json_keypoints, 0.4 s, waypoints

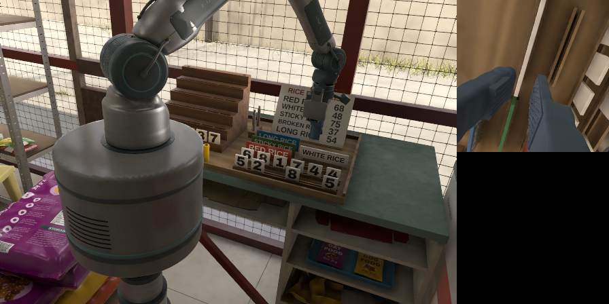R 498 -346 114, 0 1 -100, -100 -1 0, 20. Base. Camera -620 -513 594, 82 35 -45, 41 -91 5
{"arm": {"points": [498.5, -346.4, 233.8, 518.0, -345.4, 113.7, 478.0, -345.8, 113.8]}, "base": [0.0, 0.0, 0.000]}

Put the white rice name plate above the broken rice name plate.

{"arm": {"points": [506.2, -381.7, 208.8, 526.0, -381.5, 88.8, 486.0, -381.9, 88.9]}, "base": [0.1, 0.1, 0.000]}
